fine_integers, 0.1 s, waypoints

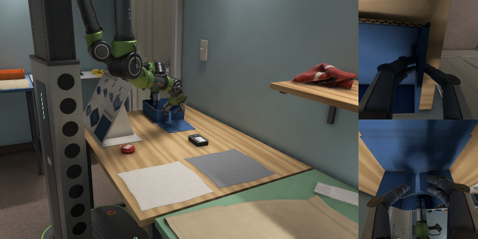R 463 -6 54, 8 54 -84, -99 14 0, 31, tips 0 -24 143, 12 24 144, -12 24 144. L 504 222 40, 1 5 -100, 26 97 5, 4, tips 0 11 143, 12 -10 145, -12 -9 144. Base. Camera -481 -1243 537, 60 74 -32, 78 -62 3
46310,-619,5356,-17376,20055,5163,3105,0,-2419,14258,1152,2412,14407,-1151,2380,14417,50429,22215,4005,4043,31068,830,362,0,1111,14319,1151,-993,14457,-1152,-930,14432,0,0,0

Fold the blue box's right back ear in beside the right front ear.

46236,-528,5325,-17385,20054,5169,4834,0,-3319,14459,1151,3412,14607,-1152,3480,14617,50408,22183,3832,4144,31047,840,123,0,-853,13243,1152,23,14124,-1152,146,14022,-29,11,3
